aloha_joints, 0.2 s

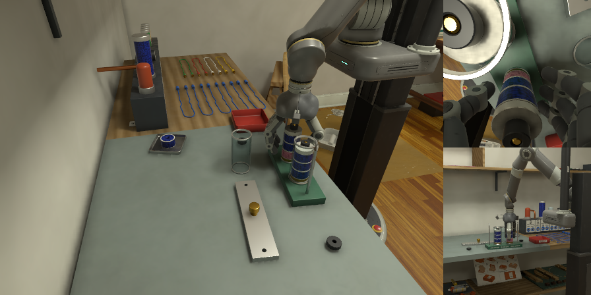R joints -73 43 -42 121 40 42 15, 420 270 78, 0 0 -100, 86 -51 0, 68, tips 0 -47 176, 30 45 178, 0 45 178, -30 45 178. Torso joints 869. Base. Camera 781 907 548, -19 -81 -56, -97 23 -1
[-1.275, 0.745, -0.735, 2.116, 0.700, 0.727, 0.255, 0.45, 0.000, -0.047, 0.176, 0.030, 0.045, 0.178, 0.000, 0.045, 0.178, -0.030, 0.045, 0.178, 0.869, 0.000, 0.000, 0.000]

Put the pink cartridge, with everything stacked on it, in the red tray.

[-1.260, 0.757, -0.714, 2.117, 0.729, 0.704, 0.241, 0.45, 0.000, -0.047, 0.176, 0.030, 0.044, 0.178, 0.000, 0.045, 0.178, -0.030, 0.045, 0.178, 0.869, 0.000, 0.000, 0.000]
